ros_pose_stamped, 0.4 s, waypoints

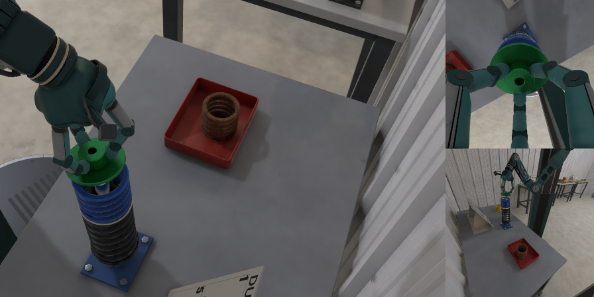R 47 -418 361, -1 -13 -99, -80 59 -7, 33, tips 0 -24 152, 21 12 152, -22 13 152. Base. Camera -132 -818 986, 43 38 -82, 73 -67 7
pose: {position: {x: 0.0472, y: -0.4176, z: 0.3613}, orientation: {x: 0.449, y: -0.891, z: 0.057, w: 0.034}}
gripper: {position: 0.0326}
thumb: {thumb_x: 0.0000, thumb_y: -0.0243, thumb_z: 0.1518}
index: {index_x: 0.0207, index_y: 0.0119, index_z: 0.1520}
middle: {middle_x: -0.0222, middle_y: 0.0128, middle_z: 0.1522}
base: {forward: 0.0000, left: 0.0000, turn_left: 0.000}

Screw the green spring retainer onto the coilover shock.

pose: {position: {x: 0.0473, y: -0.4162, z: 0.3532}, orientation: {x: 0.449, y: -0.891, z: 0.060, w: 0.036}}
gripper: {position: 0.0177}
thumb: {thumb_x: 0.0000, thumb_y: 0.0034, thumb_z: 0.1370}
index: {index_x: -0.0131, index_y: -0.0069, index_z: 0.1282}
middle: {middle_x: 0.0128, middle_y: -0.0082, middle_z: 0.1282}
base: {forward: 0.0001, left: 0.0000, turn_left: 0.000}
